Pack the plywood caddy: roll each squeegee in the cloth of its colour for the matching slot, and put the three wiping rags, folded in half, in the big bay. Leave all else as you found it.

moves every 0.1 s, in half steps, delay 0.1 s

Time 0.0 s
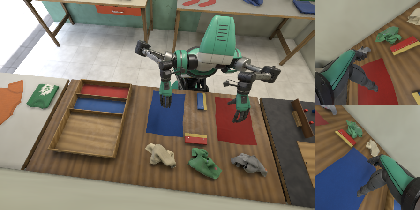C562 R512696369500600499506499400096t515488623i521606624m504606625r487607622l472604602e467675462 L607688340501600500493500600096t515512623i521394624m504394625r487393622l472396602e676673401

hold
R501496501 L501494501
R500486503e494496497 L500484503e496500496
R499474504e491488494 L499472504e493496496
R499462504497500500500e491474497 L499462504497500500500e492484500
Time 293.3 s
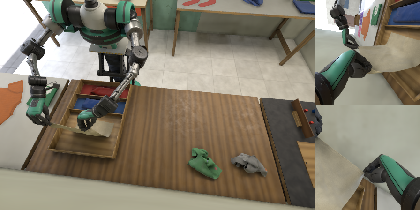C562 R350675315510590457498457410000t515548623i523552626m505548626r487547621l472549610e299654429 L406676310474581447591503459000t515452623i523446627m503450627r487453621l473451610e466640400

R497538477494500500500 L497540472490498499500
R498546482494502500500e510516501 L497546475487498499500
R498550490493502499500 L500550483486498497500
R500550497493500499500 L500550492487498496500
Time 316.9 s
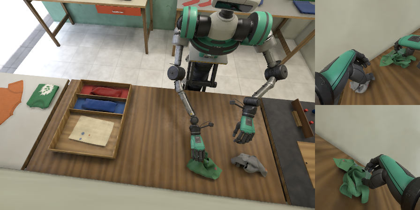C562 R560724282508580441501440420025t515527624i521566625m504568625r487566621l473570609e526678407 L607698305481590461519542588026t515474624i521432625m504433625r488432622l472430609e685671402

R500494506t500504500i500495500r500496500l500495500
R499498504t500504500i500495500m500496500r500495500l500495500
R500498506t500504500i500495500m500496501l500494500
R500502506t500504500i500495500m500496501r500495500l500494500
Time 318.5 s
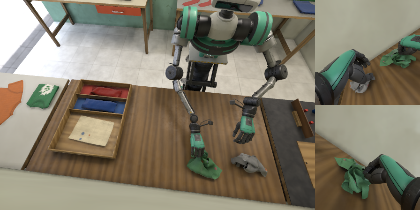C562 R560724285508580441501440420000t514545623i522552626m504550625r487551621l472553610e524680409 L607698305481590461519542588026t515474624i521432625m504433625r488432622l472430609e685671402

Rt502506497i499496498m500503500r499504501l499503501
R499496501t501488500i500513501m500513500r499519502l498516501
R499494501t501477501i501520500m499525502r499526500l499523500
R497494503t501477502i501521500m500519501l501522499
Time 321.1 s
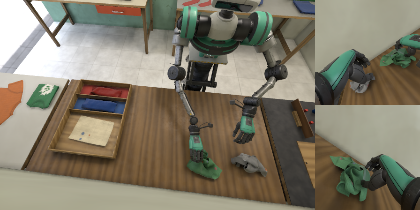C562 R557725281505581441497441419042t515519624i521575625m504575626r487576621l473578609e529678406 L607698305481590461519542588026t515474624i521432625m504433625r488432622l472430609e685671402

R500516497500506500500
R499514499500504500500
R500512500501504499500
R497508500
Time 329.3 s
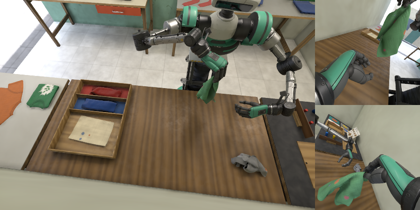C562 R566628358528594480575466444000t516543624i523555627m507544624r487547621l473549609e473629424 L619685352451553569581500558026t515474624i521432625m504433625r488432622l472430609e699659407

hold
hold
hold
hold
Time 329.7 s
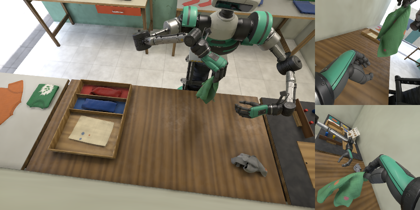C562 R566628358528594480575466444000t516543624i523555627m507544624r487547621l473549609e473629424 L619685352451553569581500558026t515474624i521432625m504433625r488432622l472430609e699659407

hold
hold
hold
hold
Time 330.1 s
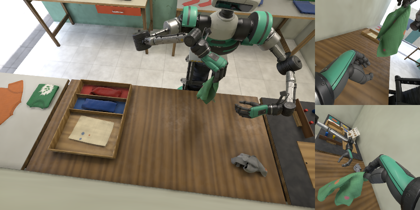C562 R566628358528594480575466443000t516543624i523555627m507544624r487547621l473549609e473629424 L619685352451553569581500558026t515474624i521432625m504433625r488432622l472430609e699659407

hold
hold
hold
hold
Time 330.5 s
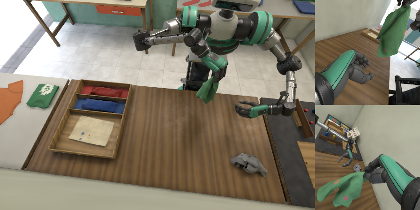C562 R566628358528594480575466443000t516543624i523555627m507544624r487547621l473549609e473629424 L619685352451553569581500558026t515474624i521432625m504433625r488432622l472430609e699659407

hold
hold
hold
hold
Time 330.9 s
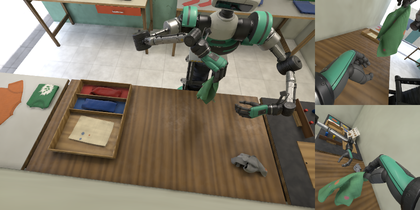C562 R566628358528594480575466443000t516543624i523555627m507544624r487547621l473549609e473629424 L619685352451553569581500558026t515474624i521432625m504433625r488432622l472430609e699659407

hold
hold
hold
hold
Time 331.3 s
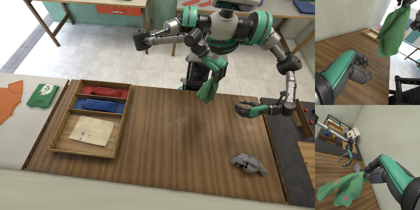C562 R566628358528594480575466443000t516543624i523555627m507544624r487547621l473549609e473629424 L619685352451553569581500558026t515474624i521432625m504433625r488432622l472430609e699659407

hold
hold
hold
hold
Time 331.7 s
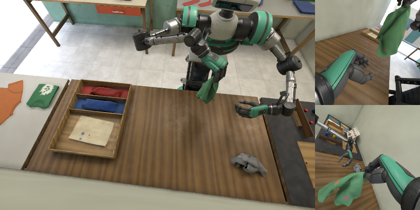C562 R566628358528594480575466443000t516543624i523555627m507544624r487547621l473549609e473629424 L619685352451553569581500558026t515474624i521432625m504433625r488432622l472430609e699659407

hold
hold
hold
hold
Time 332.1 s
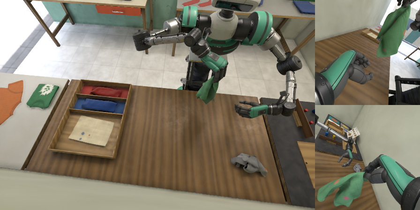C562 R566628358528594480575466443000t516543624i523555627m507544624r487547621l473549609e473629424 L619685352451553569581500558026t515474624i521432625m504433625r488432622l472430609e699659407

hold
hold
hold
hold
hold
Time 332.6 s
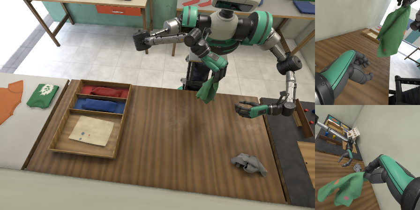C562 R566628358528594480575466443000t516543624i523555627m507544624r487547621l473549609e473629424 L619685352451553569581500558026t515474624i521432625m504433625r488432622l472430609e699659407

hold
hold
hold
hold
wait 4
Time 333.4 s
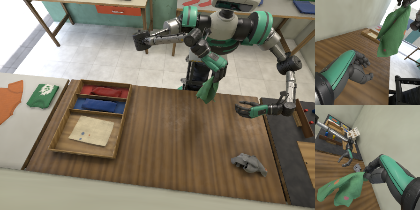C562 R566628358528594480575466443000t516543624i523555627m507544624r487547621l473549609e473629424 L619685352451553569581500558026t515474624i521432625m504433625r488432622l472430609e699659407

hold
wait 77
L493502499500504500500t500502500i500498500m500498500r500498500l500498500
L484504496501508501500t500507500i500493500m500492500r500493500l500492500
L476506493501512501500t500508500i500492500m500491500r500492500l500491500
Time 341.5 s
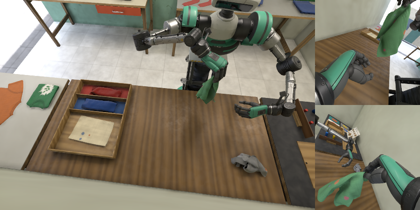C562 R566628358528594480575466443000t516543624i523555627m507544624r487547621l473549609e473629424 L618685352452553570583500556031t515476624i521430625m504431625r488430622l472428609e697660406

L469508489503514500500
L460512486503518500500i500497500
L453514485503520503500
L447516485503522503500t500501500
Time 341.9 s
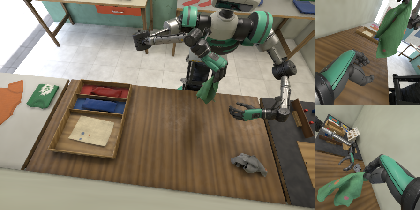C562 R566628358528594480575466443000t516543624i523555627m507544624r487547621l473549609e473629424 L610687350461551577589500546043t515482624i521424625m504424625r488424622l472421609e687663398

L447516485503524500500
L447514485503524500500
L450514485503522500500
L456512488503520503500
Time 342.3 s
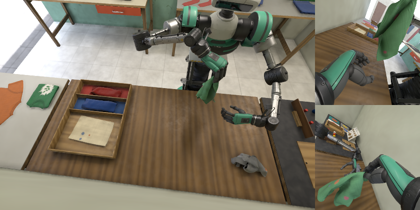C562 R566628357527594480575466443000t516543624i523555627m507544624r487547621l473549609e473629424 L600690347474548584595499530044t515483624i521424625m504424625r488424622l472421609e670663388

L463510489501518501500
L472508492501512501500
L480504495500508500500
L490502499500504500500
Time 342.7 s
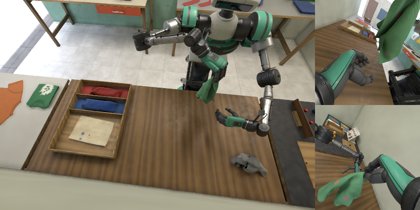C562 R566628357528594480575466443000t516543624i523555627m507544624r487547621l473549609e473629424 L594692345482547586598500521044t515483624i521424625m504424625r488424622l472421609e658661383

L497500500
hold
L500500500
hold
L496496501500500497500
L489492503500500494500
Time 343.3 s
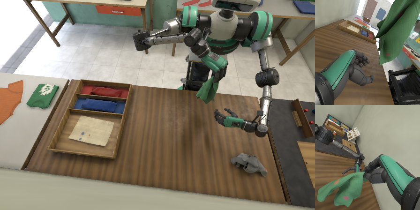C562 R566628358528594480575466443000t516543624i523555627m507544624r487547621l473549609e473629424 L594692345482547587598500520044t515483624i521424625m504424625r488424622l472421609e657661383

L482488504503500491500
L477486509503500489500
L473484513503500486500
L473484516503500483500
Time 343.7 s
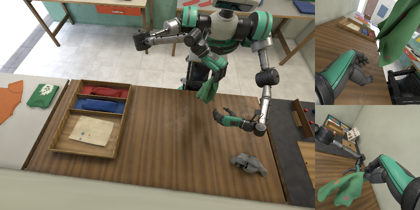C562 R566628358528594480575466443000t516543624i523555627m507544624r487547621l473549609e473629424 L590690346486547587598493520044t515483624i521424625m504424625r488424622l472421609e657660382

L475486520504500484500e508492497
L479490524503500486500
L483496531503500489500
L488496538503500491500
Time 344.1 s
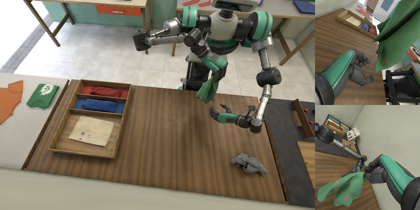C562 R566628358528594480575466443000t516543624i523555627m507544624r487547621l473549609e473629424 L585688351491547588596482519044t515483624i521424625m504424625r488424622l472421609e659659382

L492500540501500493500
L495500537501500493500
L496498530
L497498523
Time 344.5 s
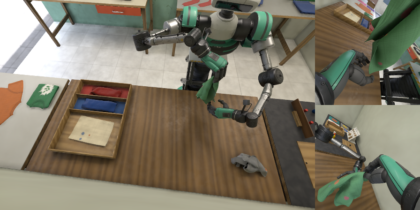C562 R566628358528594480575466444000t516543624i523555627m507544624r487547621l473549609e473629424 L584688359494546589595477519044t515483624i521424625m504424625r488424622l472421609e664661384

L499500513501500499500
hold
hold
hold
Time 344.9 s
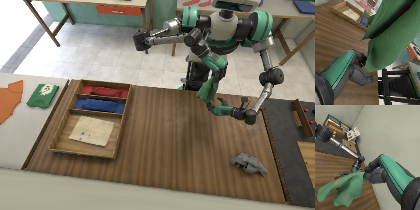C562 R566628358528594480575466443000t516543624i523555627m507544624r487547621l473549609e473629424 L584688361494545589595475519044t515483624i521424625m504424625r488424622l472421609e665662385

L501494501t500495500i500505500m500505500r500505500l500504500
L500492503
Lt500495500i500505500m500505500r500505500l500505500
Lt500496500i500505500m500505500r500505500l500505500
Lt500496500i500505500m500505500r500505500l500505500
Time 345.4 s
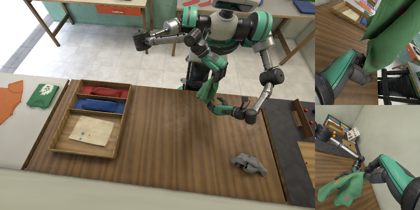C562 R566628358528594480575466444000t516543624i523555627m507544624r487547621l473549609e473629424 L584687361494545589595476519034t515478624i521429625m504429625r488429622l472426609e665662385

Lt500496500i500505500m500505500r500505500l500505500
Lt500496500i500505500m500505500r500505500l500505500
Lt500496500i500505500m500505500r500505500l500505500
Lt500496500i500505500m500505500r500505500l500505500
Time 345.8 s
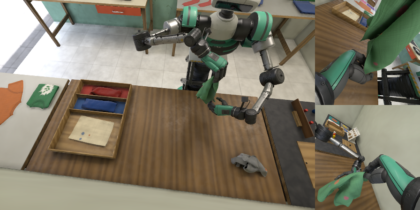C562 R566628358528594480575466443000t516543624i523555627m507544624r487547621l473549609e473629424 L584687361494545589595476519023t515473624i521435625m504435626r488435622l472432609e665662385

Lt500496500i500505500m500506500r500505500l500506500
Lt500496500i500505500m500506500r500505500l500506500
Lt500496500i500505500m500506500r500505500l500506500
Lt500495500i500505500m500506500r500505500l500506500
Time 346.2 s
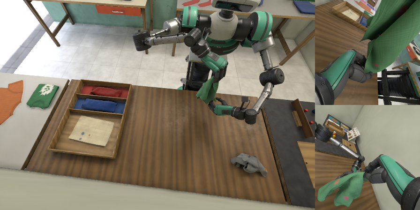C562 R566628358528594480575466443000t516543624i523555627m507544624r487547621l473549609e473629424 L584687361494545589595476519012t515469624i521441626m504442626r488441622l472439609e665662385

Lt500495500i500505500m500506500r500506500l500506500
Lt500495500i500506500m500506500r500506500l500506500
Lt500495500i500506500m500506500r500506500l501506500
Lt500495500i500506499m500505500r500506500l501506500
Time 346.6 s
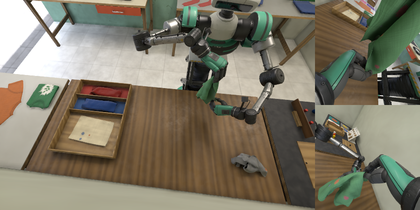C562 R566628358528594480575466443000t516543624i523555627m507544624r487547621l473549609e473629424 L584687361494545589595476519000t515463624i521447626m504449626r488448622l472446610e665662385

Lt500495500i500505498
Lt500492500
Lt501490497i499506498m500504498
Lt502478491i499513495m501507496
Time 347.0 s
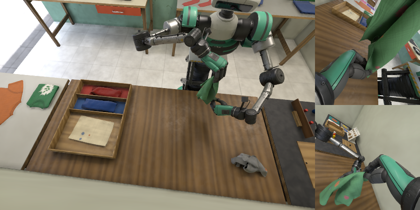C562 R566628358528594480575466443000t516543624i523555627m507544624r487547621l473549609e473629424 L584687361494545589595476519000t515462626i521449626m504451627r488453622l473451610e665662385

Lt504467483i498520491m501511493
Lt504465481i497520490
Lt504466483
hold
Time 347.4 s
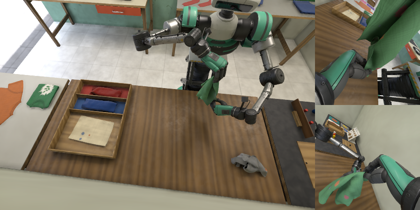C562 R566628358528594480575466443000t516543624i523555627m507544624r487547621l473549609e473629424 L584687361494545589595476519000t515460625i522451625m505451626r488453622l473451610e665662385

hold
hold
hold
hold
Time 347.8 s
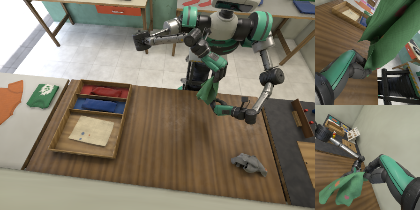C562 R566628358528594480575466443000t516543624i523555627m507544624r487547621l473549609e473629424 L584687361494545589595476519000t515460625i522451625m506451626r488453622l473451610e665662385

hold
hold
hold
hold
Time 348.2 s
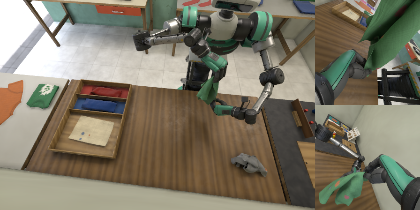C562 R566628358528594480575466443000t516543624i523555627m507544624r487547621l473549609e473629424 L584687361494545589595476519000t515460625i522451625m506451626r488453622l473451610e665662385

hold
hold
hold
hold
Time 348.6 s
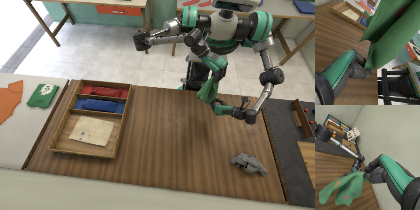C562 R566628358528594480575466443000t516543624i523555627m507544624r487547621l473549609e473629424 L584687361494545589595476519000t515460625i522451625m506451626r488453622l473451610e665662385

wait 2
R494500500 L503492500497498500500
R490500502503500500500 L507486498492496500500
R483502503506500497500 L513478498486492500500
R477504503508500497500 L514470500483490500500
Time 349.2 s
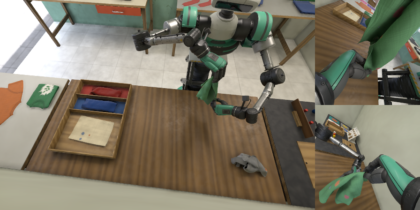C562 R565628358528594481575466443000t516543624i523555627m507544624r487547621l473549609e472630425 L585685361492549587595476522000t515460625i522451625m506451626r488453622l473451610e669661386

R472508500510502496500 L517462500480488500500
R470510502511502497500 L518456498477488500500e550474512
R467512502513502496500 L520454497476486499500
R469512503513502496500 L518454498476486499500
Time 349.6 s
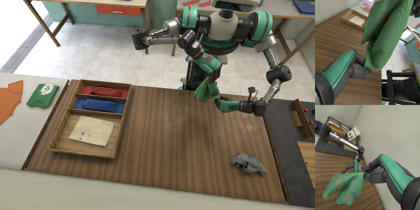C562 R559630358530594488574468440000t516543624i523555627m507544624r487547621l473549609e470631429 L588678360485561578593481533000t515460625i522451625m506451626r488453622l473451610e678656388

R470514502513502496500 L516454498475486500500
R473516502513502496500 L514454497475486500500
R475518500516502496500 L513456498475486500500
R475520500517502494500 L511458500476486499500
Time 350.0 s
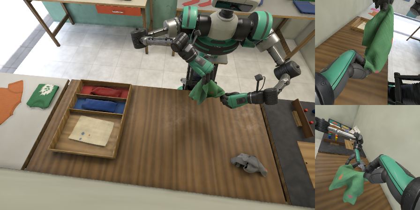C562 R553633359534594496572471436000t516543624i523555627m507544624r487547621l473549609e469632432 L591669359478574564588488545000t515460625i522451625m506452626r488453622l473451610e686652391

R473522499517502494500 L511458500476486499500
R473524499517502494500 L510458498475486500500
R475526500517502494500 L510458498475486500500
R477528500517502494500e496502510 L508458500475486500500i497519491
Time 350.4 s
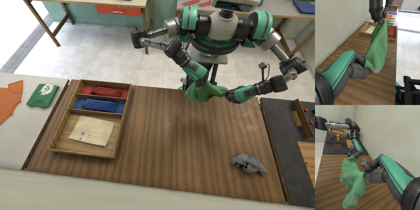C562 R548638359538592506569476432000t516543624i523555627m507544624r487547621l473549609e468634434 L593661358473584547583497555000t515460625i522451625m506452626r488453622l473451610e692648394

R479532499518502496500e496502510 L508458500475486500500
R482532499517502494500 L506458500475486500500
R487534499518502493500 L503454500473486499500t504466483
R491538497518500493500 L501456501475488497500
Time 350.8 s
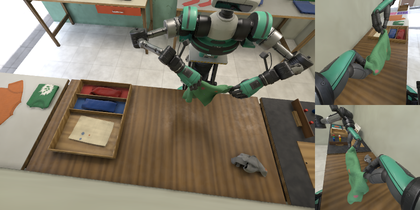C562 R544644359542589517567482428000t516543624i523555627m507544624r487547621l473549609e467635436 L594653357469591527577508563000t515460625i521451625m506452625r488453622l473451610e697643397

R496540496520500491500 L499452501475490497500
R499544496522500488500 L497450500473490496500
R501548496524500487500 L493448502473490496500
R504552496524500487500 L490448504473492496500e497470492
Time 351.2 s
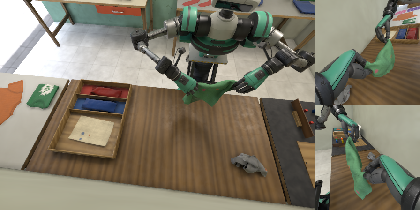C562 R544653359549582530566488426000t516543624i523555627m507544624r487547621l473549609e468639434 L594643356469595507573518566000t515460625i521451625m505452625r488453622l473451610e697639396

R507556496522500486500 L487446504472492495500
R508558494521500487500 L484446504472492495500
R510554496520500488500 L483450503476492496500
R510546496517500491500e510516487 L486458503482494496500
